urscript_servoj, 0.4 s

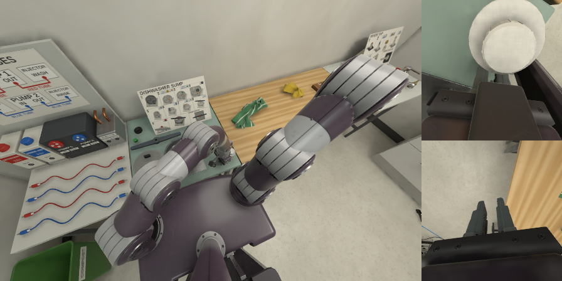R joints 74 11 22 114 0 33 -2, 148 -503 1085, 0 0 -100, 95 31 0, 22. L joints -60 59 18 78 0 25 -15, 281 -201 881, 0 0 -100, -97 -25 0, 16. Torso joints 827. Base. Camera 4 -28 1686, 47 -18 -86, -36 -93 0
servoj([1.2960, 0.2006, 0.3855, 1.9836, -0.0019, 0.5742, -0.0362]) # right
rq_move(196) # right
servoj([-1.0553, 1.0257, 0.3151, 1.3595, -0.0036, 0.4392, -0.2608]) # left
rq_move(211) # left
set_torso([0.827])
set_base([0.000, 0.000, 0.0000])

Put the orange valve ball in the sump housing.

servoj([1.2948, 0.2007, 0.3857, 1.9837, -0.0021, 0.5736, -0.0348]) # right
servoj([-1.0120, 0.8038, 0.3024, 1.5005, -0.0163, 0.5340, -0.2052]) # left
rq_move(254) # left
set_base([0.000, 0.000, -0.0002])
